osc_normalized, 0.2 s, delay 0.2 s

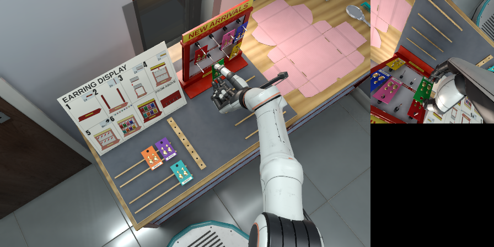R 675 -409 224, 98 0 -21, -21 0 -98, 64, tips 20 23 177, 34 106 178, 9 110 178, -15 60 79, -31 59 72. Base. Camera 309 -17 1096, 30 -20 -93, -56 -83 0

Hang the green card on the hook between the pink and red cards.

[0.079, -0.075, 0.023, -0.004, -0.089, 0.004, 0.28, 0.000, 0.000, 0.000, 0.000, 0.000, 0.000, 0.000, 0.000, 0.000, 0.000, 0.000, 0.000, 0.000, 0.000, 0.000, 0.000, 0.000, 0.000]
